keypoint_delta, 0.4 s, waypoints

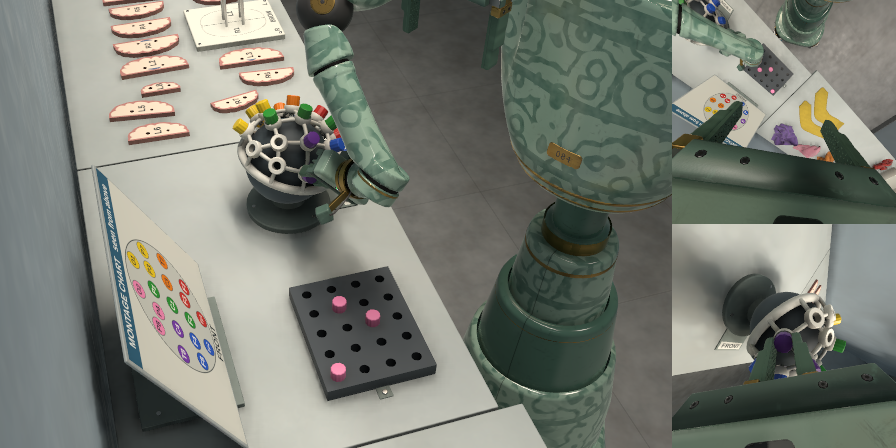R -21 994 1178, -53 53 66, -72 -69 -4, 23. L 150 547 911, 0 100 0, 74 0 -67, 110. Base. Camera 1959, 1 69 73, 100 -2 0

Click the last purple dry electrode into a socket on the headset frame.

R500501500512511502490491501 L499500500 B500500500
